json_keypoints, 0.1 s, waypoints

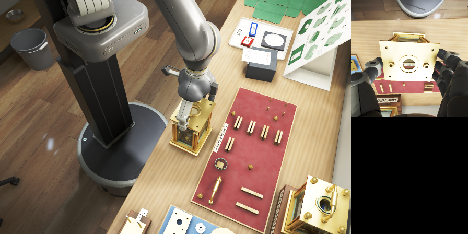R 500 3 177, 0 1 -100, -22 97 1, 117, tips 0 -72 176, 30 68 178, 0 68 178, -30 68 178. Base. Camera 799 -410 885, -38 41 -83, 75 66 -1
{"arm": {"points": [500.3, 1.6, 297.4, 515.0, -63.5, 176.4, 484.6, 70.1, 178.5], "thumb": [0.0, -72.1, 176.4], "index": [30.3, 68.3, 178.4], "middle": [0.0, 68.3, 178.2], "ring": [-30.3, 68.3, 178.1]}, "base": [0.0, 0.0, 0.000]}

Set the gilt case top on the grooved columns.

{"arm": {"points": [500.3, 1.6, 296.8, 513.1, -56.2, 175.8, 485.8, 63.1, 177.8], "thumb": [0.0, -25.0, 172.9], "index": [30.3, 41.7, 178.4], "middle": [0.0, 41.1, 178.3], "ring": [-30.3, 42.8, 178.2]}, "base": [0.4, 0.0, 0.000]}
